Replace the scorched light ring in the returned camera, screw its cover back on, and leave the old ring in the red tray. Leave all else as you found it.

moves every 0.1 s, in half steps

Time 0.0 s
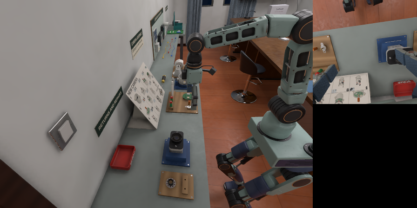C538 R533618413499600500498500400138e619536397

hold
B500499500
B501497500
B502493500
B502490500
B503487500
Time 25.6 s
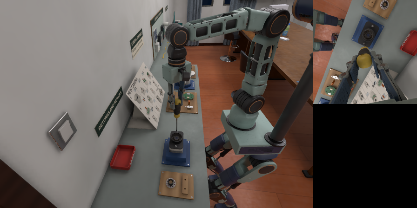C538 R513603391499600500410499456031e598534413

R502500502500616498500
R500504500502614500500
R502510500502604500500
R502512500500568500500
R500510500
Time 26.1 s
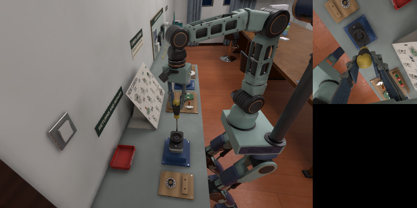C538 R513605391500600500411500545031e598534413

R500506500
hold
hold
R498504500500452502500
R498504500500404502500
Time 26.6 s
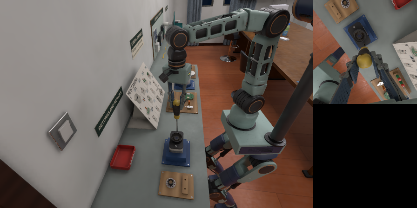C538 R513605391500600500406500534031e598534413

R498504500500388502500
R496504500500382502500
R496504498500382502500
R496504498500382502500
R498504498500384502500
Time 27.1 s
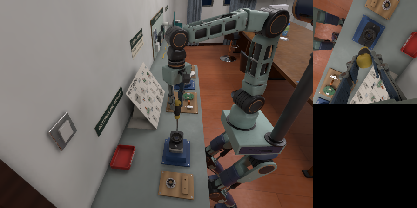C538 R513605391500600500424500435031e598534412

R498504498500384502500
R498504498500382502500
R498504498498384502500
R500504498498382500500
R500504498500384502500
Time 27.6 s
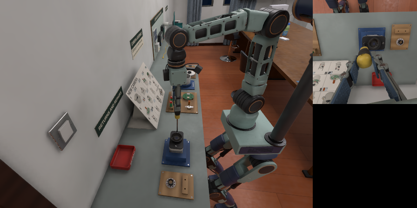C538 R513605391500600499519499402031e598534412

R502504498500380502500
R500504498498384500500
R500504500498382500500
R502504500500382500500
R502504500500382502500
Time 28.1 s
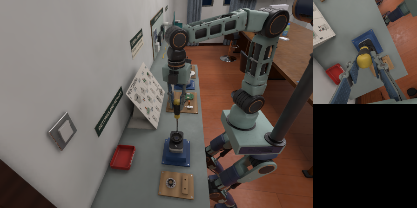C538 R513605390500600500596499471031e598534412

R502504500500382500500
R500504502500384500500
R500504502500386500500
R502504502498384500500
R500502502500392502500
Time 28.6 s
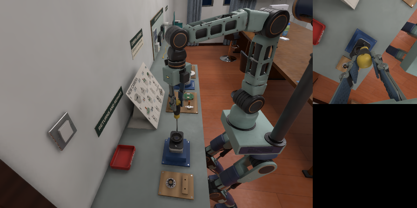C538 R513605391501600500571500570031e598534412

R500494502500432502500
R500486500500480500500
R500486500500542500500
R500494498500590500500
R498500498502612500500
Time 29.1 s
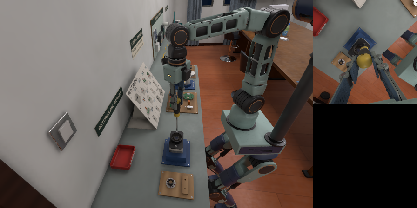C538 R513603391500600500574500567031e598534413

R498500498502614500500
R498500498500612500500
R500500500500616500500
R498500500500614498500
R498500500500614500500
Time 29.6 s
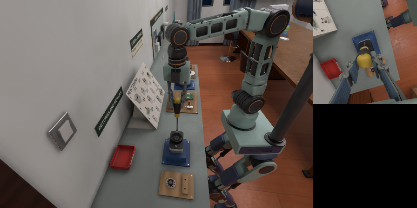C538 R513603390500600500594500467031e598534412

R498500500502612500500
R500498502502612500500
R498500502500614500500
R498500502500616500500
R500500500500612500500
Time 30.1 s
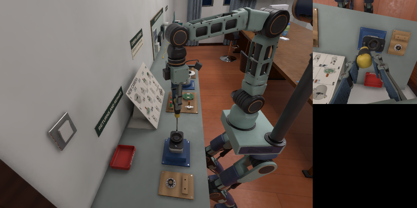C538 R513603391500600500517500401031e598534412

R500500500500614500500
R500498502500614500500
R500498502500616500500
R500500502500612498500
R502500502500616498500
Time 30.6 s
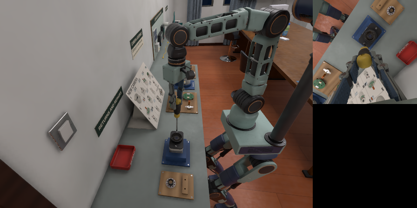C538 R513603391500600500422500437031e598534412

R500500502502616500500
R502500502502614500500
R502504500500614500500
R502508500500608500500
R502510500502566500500
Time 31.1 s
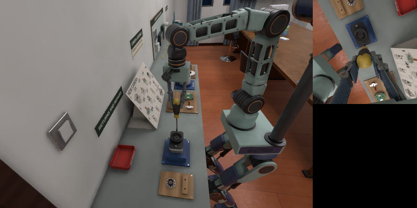C538 R513604391500600500407500537031e598534412

R502510500500524500500
R500508500500504500500
hold
hold
R498504500500452500500
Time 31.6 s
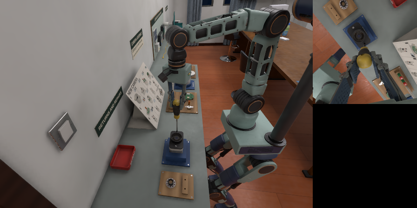C538 R513605391500600500412500547031e598534412

R498504500500404500500
R496504500500386502500
R498504500500386502500
R496504500500382502500
R496504498500382502500
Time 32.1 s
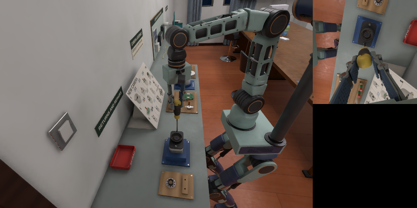C538 R513605391500600500411500454031e598534412

R498504498500382500500
R498504498500384502500
R500504498498384502500
R498504498498384500500
R498504498500384500500
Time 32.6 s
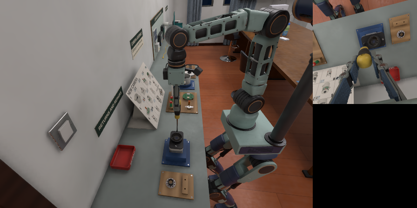C538 R513605391500600500499500400031e598534412

R500504498500384500500
R502504498498382502500
R502504500498382502500
R500504500498384500500
R500504500500386500500
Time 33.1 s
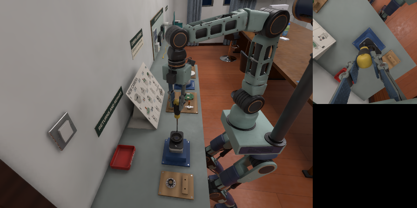C538 R513605390500600499587499451031e598534412

R502504500500382500500
R502504500500384502500
R502504502498382500500
R500504502498384500500
R500504502500384500500
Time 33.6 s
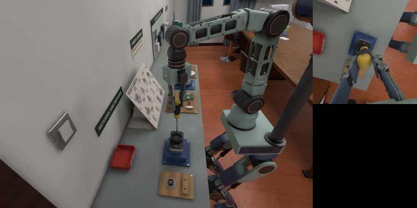C538 R513605391501600500584499554031e598534412

R500502502500392502500
R500494502500432502500
R500486500500482500500
R500486500500542500500
R500494498500590500500
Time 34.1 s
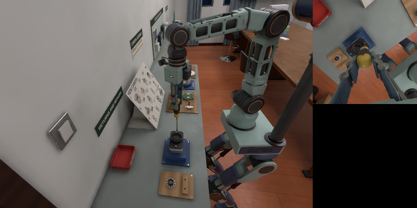C538 R513603391501600500559500581031e598534412

R500500498502610500500
R498500498502612500500
R498500498500612500500
R498500500500616500500
R498500500500614500500
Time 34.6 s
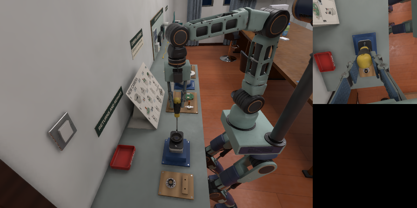C538 R513603390500600500599500488031e598534412

R496500500500612500500
R498500500500612498500
R498500500500614498500
R498500502502614500500
R500498502502614500500
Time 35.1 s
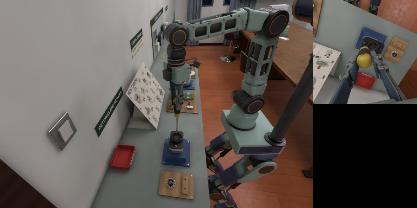C538 R512603390500600500538500407031e598534412

R500498502500616500500
R500500502500614500500
R500500502500616500500
R500500502502614500500
R500500502502612500500
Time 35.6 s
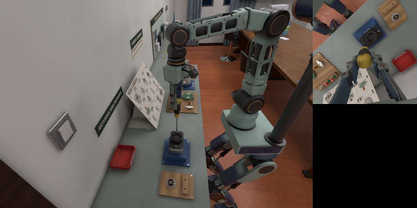C538 R512603391499600500437500422031e598534412

R500500502500616500500
R502500502500614500500
R502500502500614500500
R502504500500614500500
R502508500500606500500
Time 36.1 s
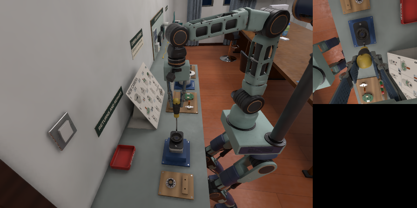C538 R513604391499600500402499518031e598534412

R502510500500568500500
R502510500
R500506500500504500500
R500504500
hold
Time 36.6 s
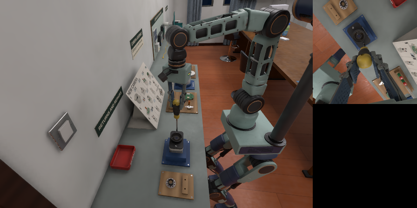C538 R513605391500600500412500547031e598534412

hold
R498504500500452500500
R496504500500404500500
R496504500500386500500
R496504500500384502500
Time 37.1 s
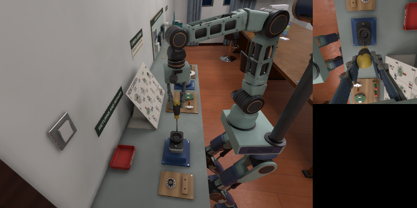C538 R513605391500600500402500483031e598534412

R498504500500384502500
R498504498500384502500
R498504498500382502500
R498504498500384502500
R498504498500384500500
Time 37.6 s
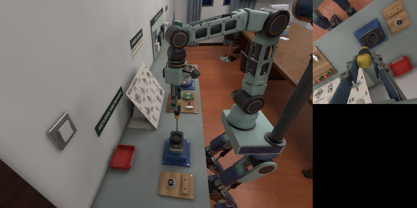C538 R512605391500600500467500406031e598534412

R498504498500384500500
R500504498498384502500
R500504498498384502500
R500504498498382502500
R500504498500382500500
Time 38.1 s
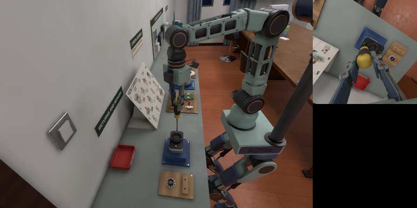C538 R513605390500600500567500426031e598534412

R502504498500384500500
R502504500498382502500
R502504500498382500500
R500504500498384500500
R502504500500384500500
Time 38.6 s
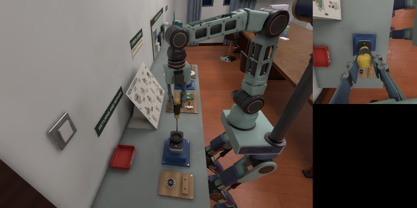C538 R513605390501600500597499524031e598534412

R502504502498386502500
R502504502498384502500
R500502502500392500500
R498494502500430500500
R500486502500480500500
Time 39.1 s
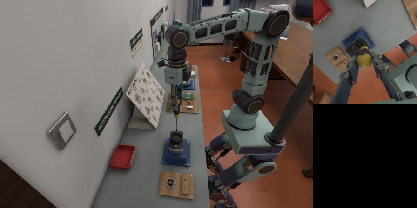C538 R513604391501600500548499588031e598534412

R500486500500544502500
R500494498500590500500
R498500498500610500500
R498500498500614498500
R498500498502614498500
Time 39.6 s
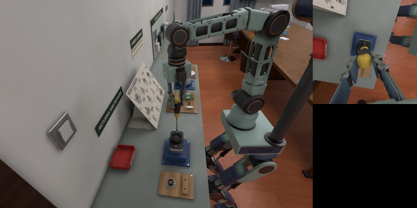C538 R513603390501600499598500521031e598534412

R498500500502616500500
R498500500502614500500
R498498500500614500500
R498500500500616500500
R498500500500614500500
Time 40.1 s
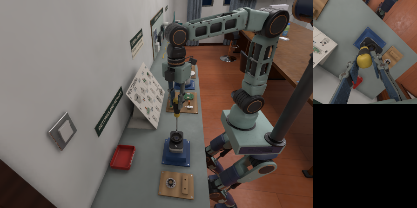C538 R513603390500600500565500424031e598534412

R498500502500616500500
R498500502500616500500
R500500502500612498500
R500498502502614498500
R500500502502614500500
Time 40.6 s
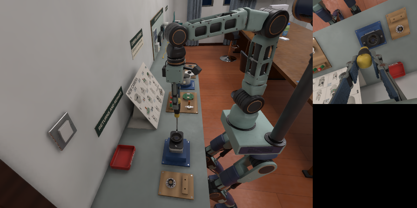C538 R512603391500600500464500407031e597534412

R500500502502614500500
R502500502500614500500
R500500502500614500500
R502500502500614500500
R502500502502612500500
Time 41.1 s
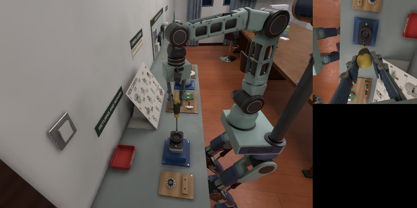C538 R513603391500600500401500487031e598534412

R502504500502614500500
R502508500500606500500
R502510500500566500500
R500510500
hold
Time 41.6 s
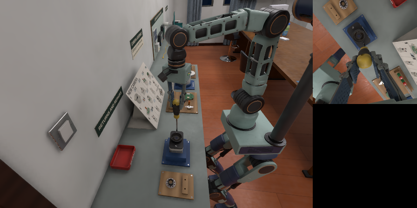C538 R513605391500600500412500547031e598534412

R500504500
hold
hold
R498504500500452500500
R496504500500404500500
